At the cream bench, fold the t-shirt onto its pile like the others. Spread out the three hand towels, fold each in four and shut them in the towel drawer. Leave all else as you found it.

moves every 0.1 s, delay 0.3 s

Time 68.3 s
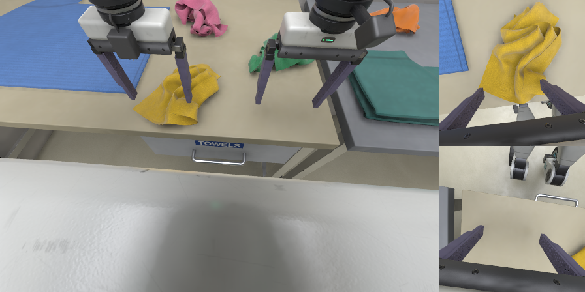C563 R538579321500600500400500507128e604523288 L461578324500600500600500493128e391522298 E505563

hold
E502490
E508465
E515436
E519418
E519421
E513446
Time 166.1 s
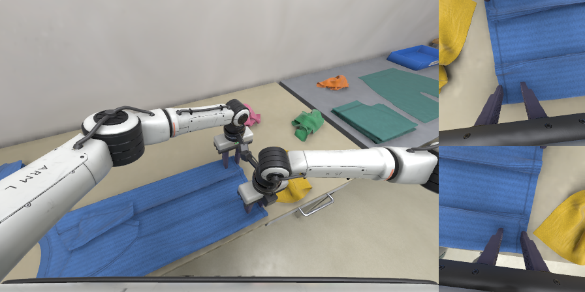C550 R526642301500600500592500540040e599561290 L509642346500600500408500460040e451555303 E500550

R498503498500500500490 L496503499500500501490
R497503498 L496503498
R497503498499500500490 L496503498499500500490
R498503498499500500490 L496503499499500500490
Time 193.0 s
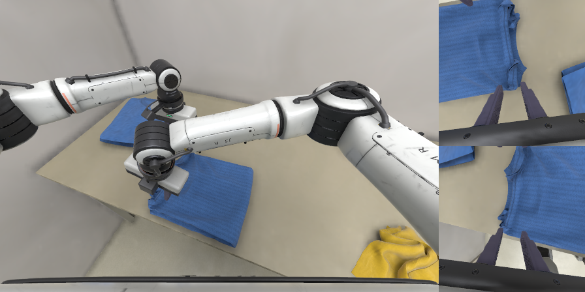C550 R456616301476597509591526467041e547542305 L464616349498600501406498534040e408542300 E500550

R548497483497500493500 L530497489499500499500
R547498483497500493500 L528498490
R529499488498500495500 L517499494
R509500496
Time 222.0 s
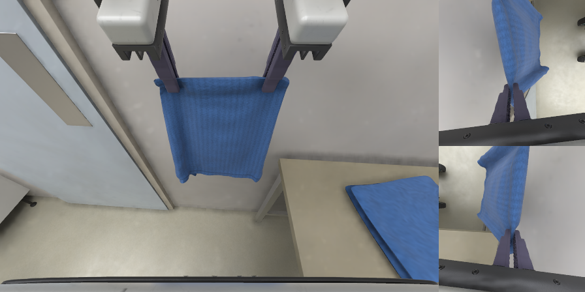C550 R522546331500593537500463593008e593499286 L473546331500593537500537407007e403504290 E500550

hold
B500500496
B500500489
B500500480
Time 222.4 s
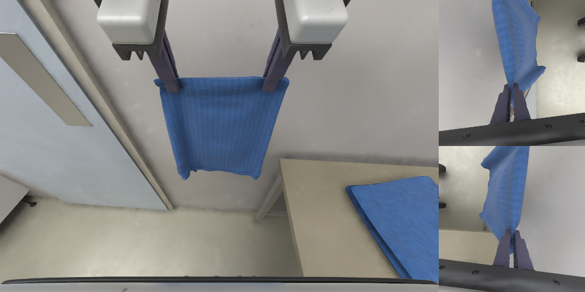C550 R522546331500593537500463593008e593499286 L473546331500593537500537407007e403504290 E500550

L501500500 B500500472
R501500500 B500500465
B500500458
B500500451
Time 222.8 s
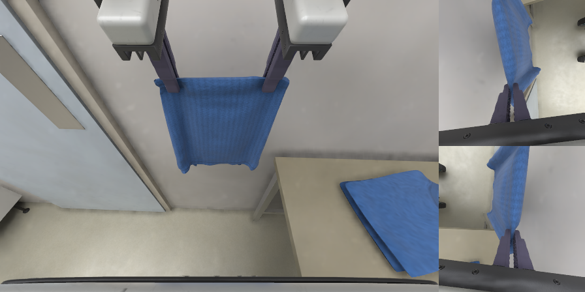C550 R522546331500593538500462593008e593499286 L473546331500593537500537407007e403504290 E500550

L501499500 B500500444
R501500499 B500500439
B500500434
R501499500 B500500430
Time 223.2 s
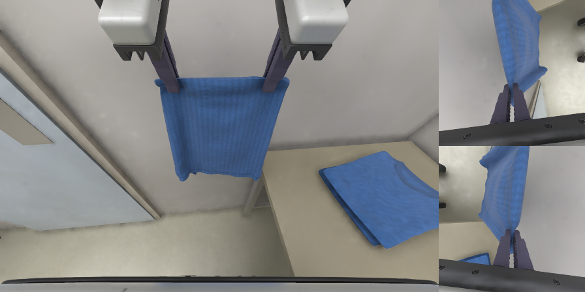C550 R522546331500593538500462593008e592499288 L473546331500593537500537407007e401504288 E500550

B500500426
R501500500500501500500 B500500423
B500500421
B500500420
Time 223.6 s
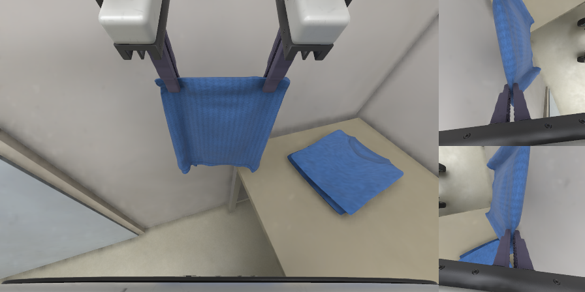C550 R522546331500593537499463593008e593499286 L473546331500593537500537407007e403504290 E500550

B500500420
L500500500 B500500420
B500500421
B500500423
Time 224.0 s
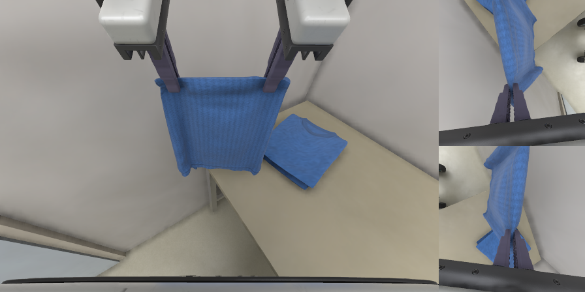C550 R522546331500593538500462593007e593499286 L473546331500593537500537407007e403504290 E500550

B500500426
B500500429
B500500433
B500500438
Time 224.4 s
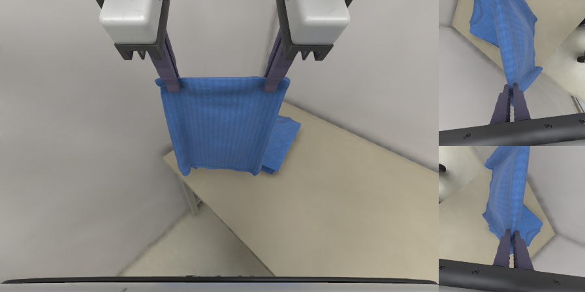C550 R522546331500593538500462593007e591499289 L474546331499593537501537407007e401504287 E500550

B500500444
R499499500 B500500451
B500500457
L499500499 B500500464
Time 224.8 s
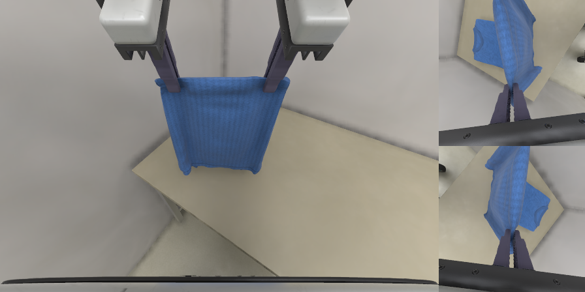C550 R522546331500593538500462593007e593499286 L473546331499593537501537407007e403504290 E500550

B500500472
R499500500 B500500480
B500500487
R499500500 L498500500
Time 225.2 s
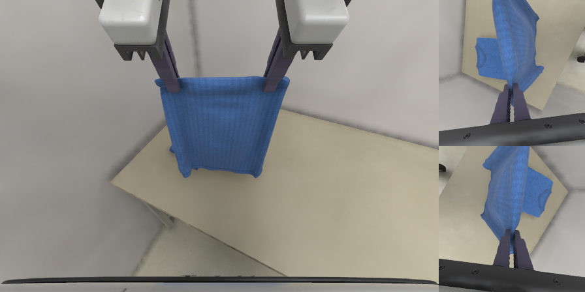C550 R522546331500593538500462593007e593499286 L473546331499593537500537407007e403504290 E500550

hold
hold
hold
hold
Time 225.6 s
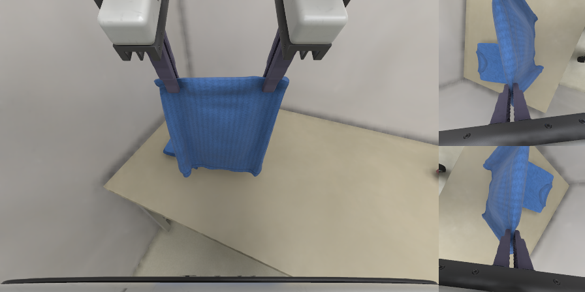C550 R522546331500593538500462593007e593499286 L473546331500593537501537407007e403504290 E500550

hold
hold
hold
hold
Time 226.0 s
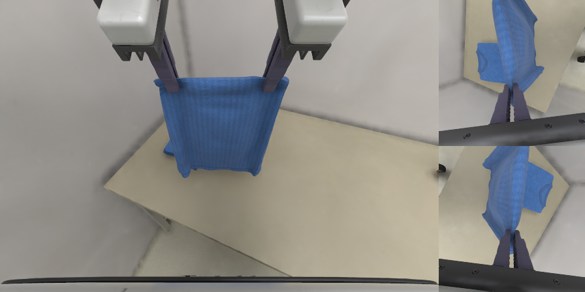C550 R522546331500593538500462593007e593499286 L473546331500593537501537407007e403504290 E500550

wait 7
R496500508501501500500 L496500511501501500500
R492500517502502500500 L493500522502502500500
R491500520503503500500 L491500527503503500500
R492500520503503500500 L492499527503503500500
R493499520503503500500 L493499526503503500500
R493499521504503500500 L493499526503503500500
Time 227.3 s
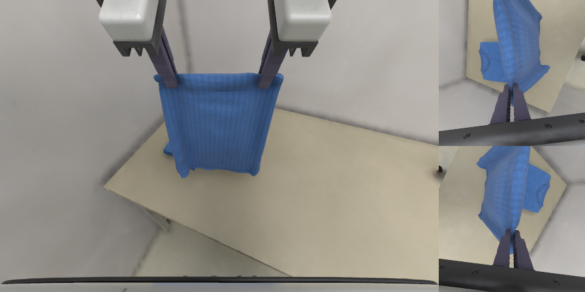C550 R519546336501592540502460592007e589499288 L471547338501592540498540408007e401506290 E500550

R493500521504503500500 L493500526503503499500
R493500521503503499500 L493500526504503499500
R493499522503502499500 L494499526504503500500e500502501
R494500522503502500500 L494499526503503500500e501501501
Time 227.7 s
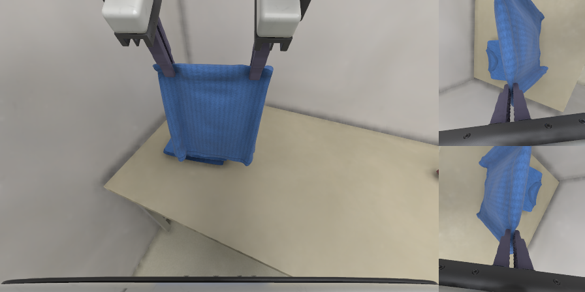C550 R516546346503590544506456590007e583499291 L467546350503590543494543410007e401509291 E500550

R495500522503503500500 L495499526503503500500e502503502
R495499522503503500500 L495500527503502500500e503504503
R495499523504503500500 L495500526503502500500
R495500523504503500500 L495500526504503500500
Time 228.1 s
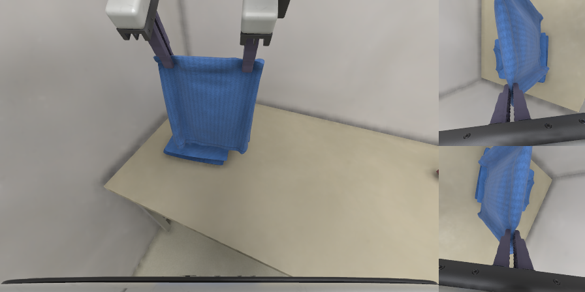C550 R513546357506588547510453588007e577499294 L464546363506588547490547412007e401510292 E500550

R495500523503502500500 L496499526504503500500
R495499523503502500500 L496499526503503499500
R496499523504503500500 L496499527503503499500
R496500523504503500500 L496499526504502500500
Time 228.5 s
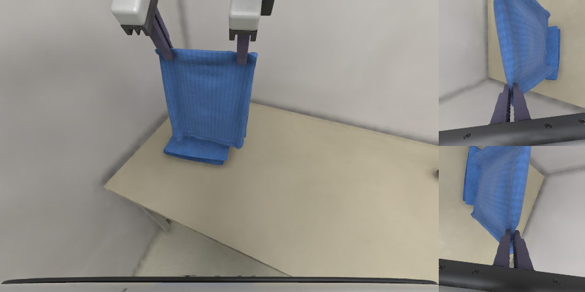C550 R510546367508586550513449585007e570501296 L462546375508586550487551415007e403512294 E500550

R497500524505502499500 L497500526505501500500
R497500524506501499500 L498500526507501499500
R497500525508500499500 L497500527508501499500e502503502
R496500526509500499500 L496500527508500499500
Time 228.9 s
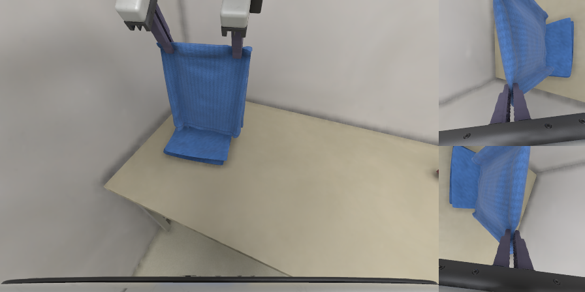C550 R509546378511583555515444581007e563502298 L461546387510583555485556418007e407514296 E500550

R497500527509500498500 L497500527509500498500
R498501527508500498500 L498501527509500498500
R498501527508500499500 L498501527509500499500
R499501527509500499500 L499501527509500499500
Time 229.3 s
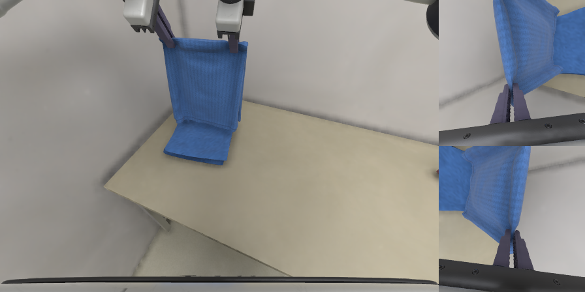C550 R507547390513575565514434574007e558505299 L459547399512575565486566426007e408517297 E500550

R500501528509500498500 L499502527508500498500
R499501528509500498500 L499502527508500498500
R500502527509500499500 L500502527509500498500
R501502527509500499500 L500501526509500499500
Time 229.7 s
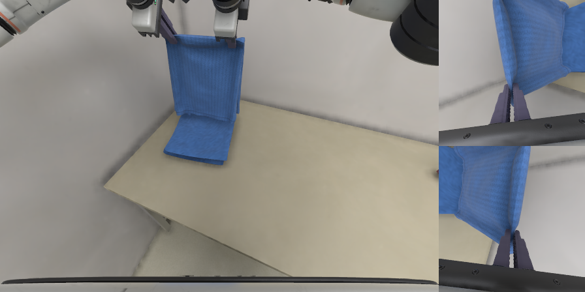C550 R507547400514568572512426567007e552509301 L459547410514568572487573433007e411521300 E500550

R502502526509500498500 L502502525509500499500
R503502526509500498500 L503502525510500498500
R503503526510500498500 L503503526510500498500e512508504
R504504525511500498500 L503503526511500498500
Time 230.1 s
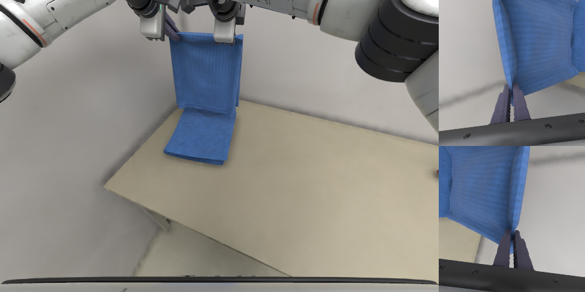C550 R507549414516556581510417555007e546514302 L459549423515557581489582444007e415525302 E500550

R505504525512500498500 L504504525512500498500
R505505524511500498500 L505505524511500498500
R504505523510500498500 L505504523510500498500
R504504521510500498500 L505504521510500498500
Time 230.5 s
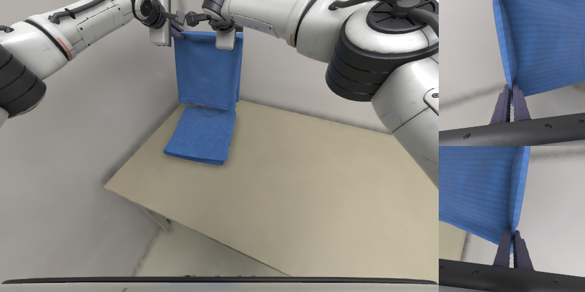C550 R509551425517542589508409541007e540522303 L461551434517542589492591458007e422530304 E500550

R504503514508500498500 L503503515507499499500
hold
R501499501501500500500 L500499501502500500500
hold
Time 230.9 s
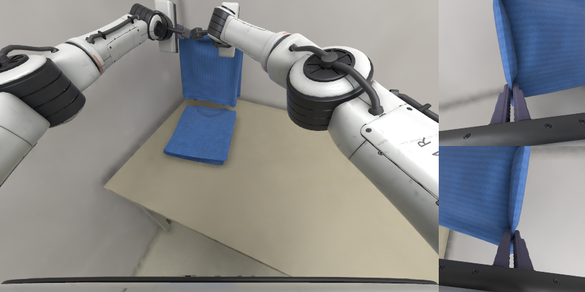C550 R511553432518532593506405531007e529533301 L463553441518532593494595468007e433535306 E500550

hold
hold
hold
L500499500
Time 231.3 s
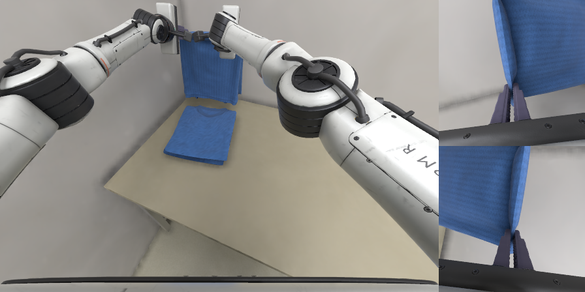C550 R511553433517531594506405530007e529534300 L463553442518531593494595470007e433536306 E500550

L500499500
hold
hold
hold
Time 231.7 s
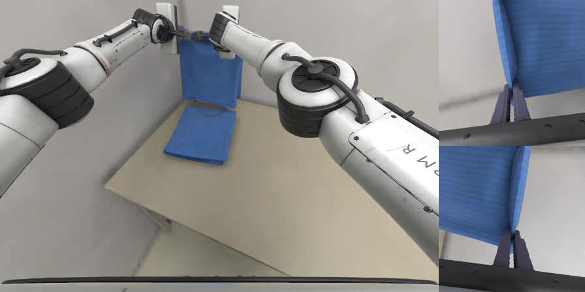C550 R511553433517531593506405530007e529534300 L463553442518531593494595470007e433535306 E500550

hold
hold
hold
hold
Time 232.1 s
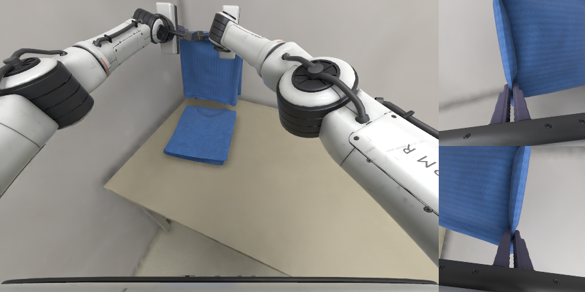C550 R511553433517531593506405530007e529534300 L463553442518531593494595470007e433535306 E500550

hold
hold
hold
hold
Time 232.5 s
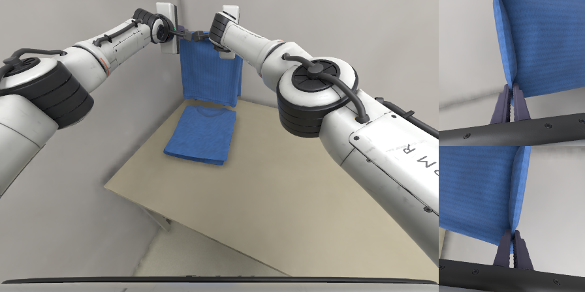C550 R511553433517531593506405530007e529534300 L463553442518531593494595470007e433535306 E500550

L500499500
hold
hold
hold
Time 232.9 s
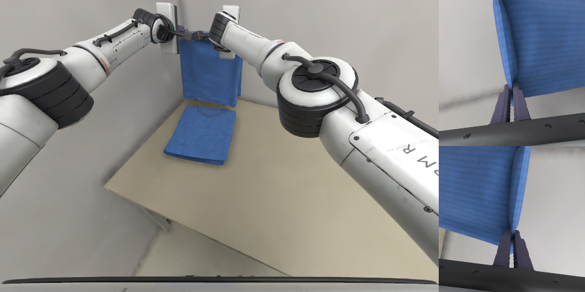C550 R511553433518531593506405530007e529534301 L463553442518531593494595470007e433535306 E500550

hold
hold
hold
hold
hold
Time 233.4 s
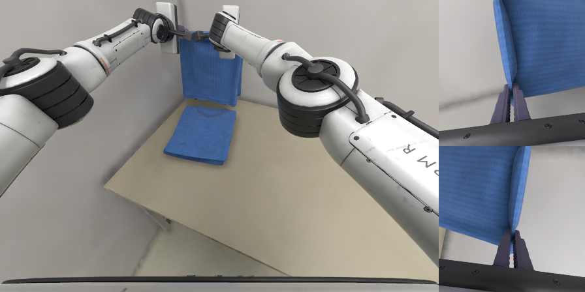C550 R511553433518531593506405530007e529534300 L463552442518531593494595470007e433535306 E500550

hold
R499508497499500500500e515496506 L499509497499500500500
R498518493498500500500e526491508 L498519492498500500500
R498519491498500501500e525493507 L497521490498500500500
R499517488497500501500e521491506 L497516488497500500500
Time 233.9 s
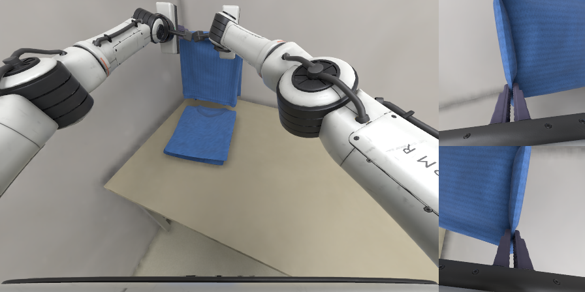C550 R510554432518532593506405531007e531533302 L463554441518532593494595469007e432536306 E500550

R498513485496500501500e518489504 L498512485496500501500
R497510482494500501500e517489502 L497510482495500502500
R496509480493500501500 L496510480494500501500
R496507479494500501500 L496508479493500501500
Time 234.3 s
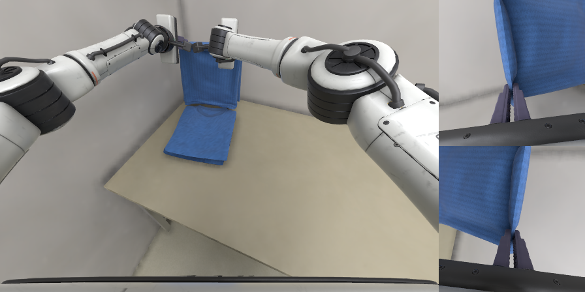C550 R509562426517537591507407536007e541529304 L461562435517537591493593463007e422538304 E500550

R496509479493500501500 L496508479493500501500e481494495
R496510480493500502500 L496509480493500501500e484494495
R496511481493500502500 L496511481493500501500e487494495
R497512481492501501500 L496512481492500502500e489496496
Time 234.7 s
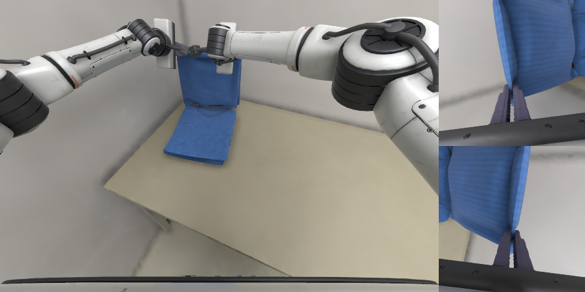C550 R508566418516545588508411545007e548524304 L460566427516545588492589455007e412537302 E500550

R497512482492501501500 L497512482492500502500
R497512482493500502500 L497512482493500501500
R497514482492500502500 L496515482492500501500
R497514483492500501500 L496514483492500502500
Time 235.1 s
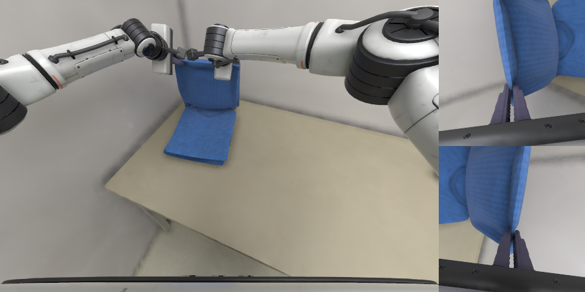C550 R506573408515556581510417555007e551522305 L458572417515556581490583445007e407536300 E500550

R496514484493500501500 L497514484493501502500
R497515484493500501500 L497515484493500501500
R498515484493500501500 L497515484493500501500
R498516485494500501500 L497515484494500501500
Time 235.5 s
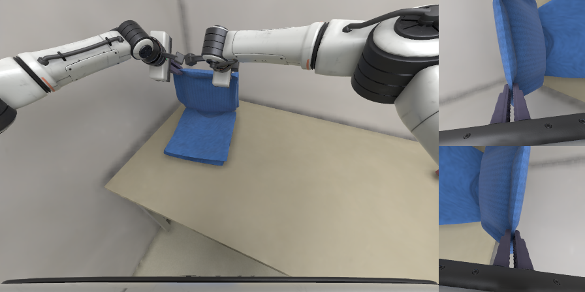C550 R505578402514564576512423563007e553522305 L457578411514564575488577437007e404536298 E500550

R497516485494500501500 L497516485494500501500
R497517485493500501500 L497517486493500501500
R497517485493500502500 L497516486493500501500
R497517485494500502500 L498516485494500501500
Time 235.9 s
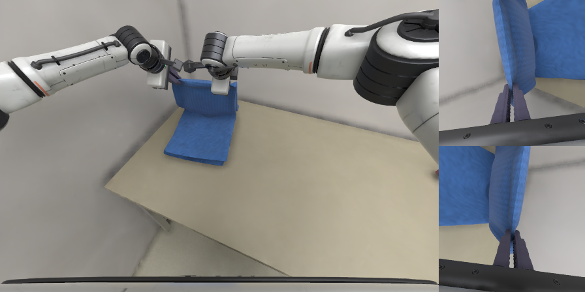C550 R503585395513571569513430570007e555523305 L455585404513571569487570430007e401537297 E500550

R497516485494501501500 L497517485494500502500e497499499
R497516485494500501500 L496517485494500502500
R497517485494500501500 L497516485494500501500
R498516486494500501500 L498516485495500501500
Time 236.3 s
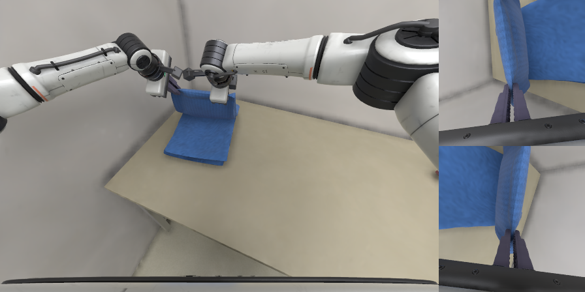C550 R502592388512578562515437576007e556525305 L454592397512578562486563424007e400537297 E500550

R497516485494500501500 L497516485495500501500
R498516485495500501500 L497516486494500501500
R498517486495500501500 L497517486494500501500
R498517486495500501500 L498517485495500501500
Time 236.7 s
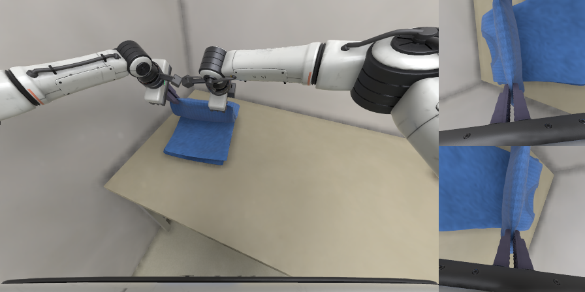C550 R501600381510583554515445582007e557528306 L453599390510583555485556418007e398538295 E500550

R497516485495500501500 L497516485495500501500
R497516485495500501500 L497516486495500501500
R497517486495500501500 L497517486495500501500
R497517486495500500500 L497517485495500501500
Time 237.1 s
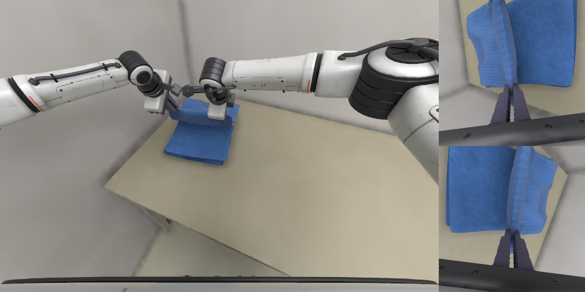C550 R500607374509587548516451586007e558530306 L452607383509587548484549414007e397540295 E500550

R497516485495500500500 L497516485495500501500
R497517485496500501500 L497517485495500501500
R497517485496500501500 L497517485496500501500e497502498
R498517486495500501500 L497517486496500501500e497501498
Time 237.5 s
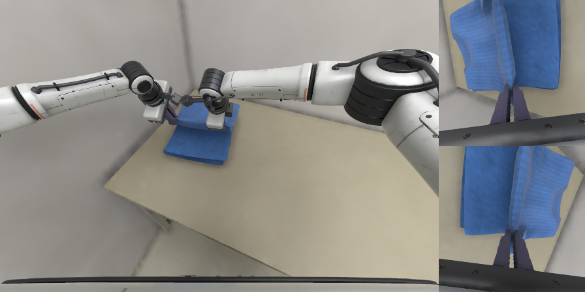C550 R499614369508590542516457589007e557534306 L451613378508590543483543411007e395543294 E500550

R497517485496500501500 L497516486496500500500
R497516486497500501500 L497516485496500500500
R498516486497500500500 L497516485497500501500
R498516486497500500500 L497515487497500501500
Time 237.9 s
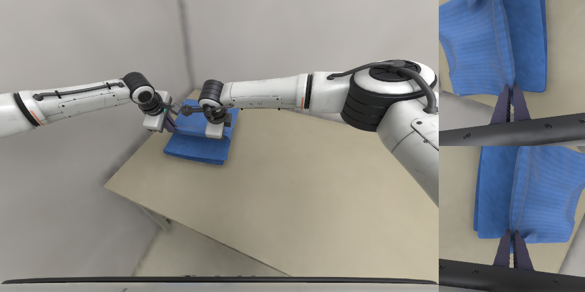C550 R497621362507593537517462591007e558537306 L449621371507593537483538409007e394544292 E500550

R498510491 L499510492
hold
R500500499499500500500 L500500499
hold
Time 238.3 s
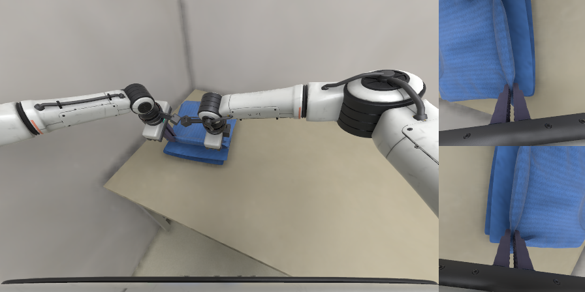C550 R496627357507594534517465592007e558540306 L448627366506594534483534408007e393546291 E500550

hold
hold
R500503496 L500504496
R500507492 L499507492
R500509491 L499509490
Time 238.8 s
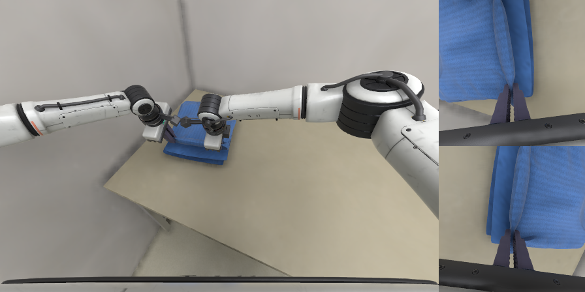C550 R496627357507594534517466592007e558540306 L448627366506594534483534408007e393546291 E500550

R499508491 L499508491
R500505494 L500506494
hold
hold
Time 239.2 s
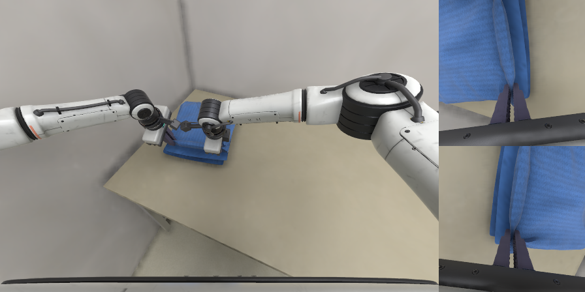C550 R496630354507594534517465592008e558541306 L448629363506594534483535408008e391547290 E500550

hold
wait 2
R500503499498500500510 L500501500499500500505
R500503498 L499501499499500500510
R500503496498500501500 L499500498498500500500
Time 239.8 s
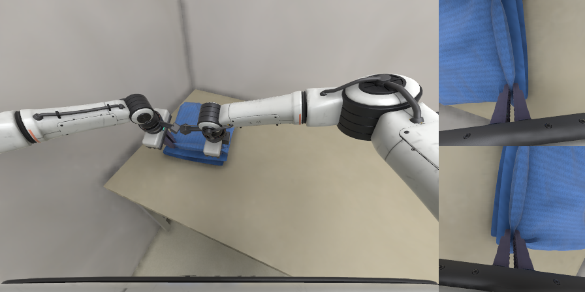C550 R496630353507594535517465592008e558541306 L448630362506594534483535408008e391548290 E500550

R500502495498500501518 L499500497498500500519
R499500496498500500500 L500499497499500500500
R499498496498500500509 L499499495499500500508
R499499495 L499499495
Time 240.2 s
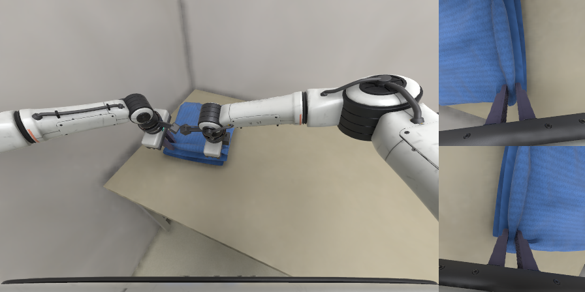C550 R496631352506594533517467593026e559542306 L448630361506595532483533407027e390547289 E500550

R499499494499500500506 L499498494498500501506
R498496490496500501500 L498496491496500501500
R497493487494500501504 L498493488494500501504
R497489486493500501500 L497489485493500501500
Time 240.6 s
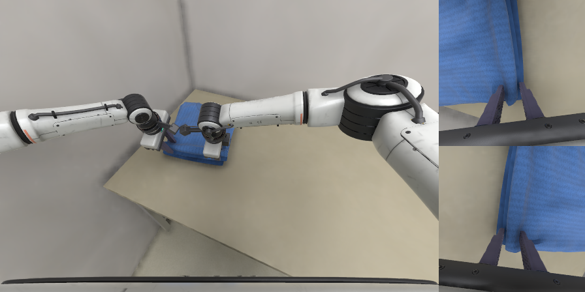C550 R496630349506595531517469593041e559541306 L447630358506595530482531406041e390547289 E500550

R498485486492500501500 L499485485492500502500
R501480488492500502500 L502480488492500502500
R505475489492500502500 L505475490492500502500e508486507
R508474490492500501500 L508473490492500501500e509483508
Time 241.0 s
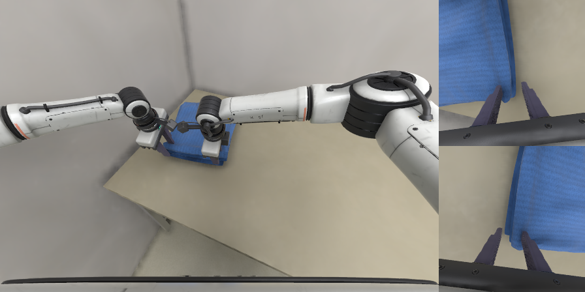C550 R494625343504598521518479596045e560539306 L446625352504598521482521404045e389544289 E500550

R510476491492500501500e511488499 L509476490492500501500e511487509
R514480492494500501500 L510481491493500502500
R516484492496500501500 L511484492495500501500
R519488489497500500500 L511488490496500501500
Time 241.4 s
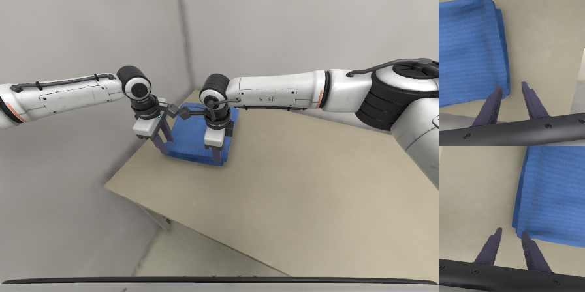C550 R498615339502600509518491598045e565534306 L449614348502600509482509402045e393538292 E500550

R521488489498501500500 L512488491496500501500
R525489488497501500500 L513489490496500501500
R528490487497500500500 L514490490496500501500
R531491486498500500500 L515491490496500500500
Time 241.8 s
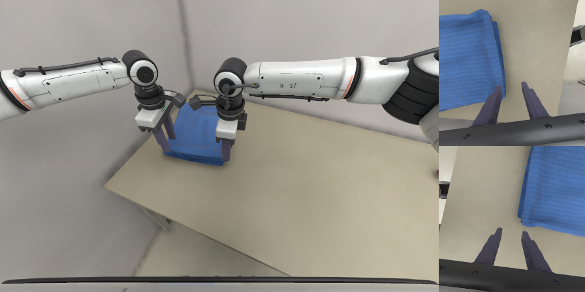C550 R506609334501600504519496598045e575531304 L455608344500600502481502402045e397536295 E500550

R534492484497500500500 L515491490496500500500
R537492483497500500500 L515492490496500501500
R539493483498500500500 L516493490496500501500
R542495481497500500500 L517495490496500501500
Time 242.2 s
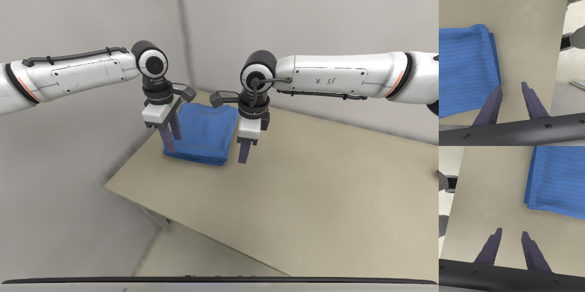C550 R520604328500600501519499598045e589529299 L461604339499600496481496402045e401535297 E500550

R544496480497500500500 L518496490496500501500
R547497479497500500500 L519497489496500500500e515497506
R545498479497500500500 L519498490497500500500e514497505
R528499487 L512499494
